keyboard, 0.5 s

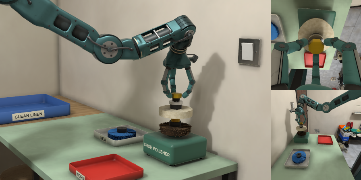R 147 243 1339, 0 100 0, 15 0 -99, 44, tips 0 -31 152, 27 15 152, -25 14 151. Base. Camera 479, 0 17 99, 100 -1 0

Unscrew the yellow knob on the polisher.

> w1 e52 z7 thumb 0 -1 0 middle -1 0 1
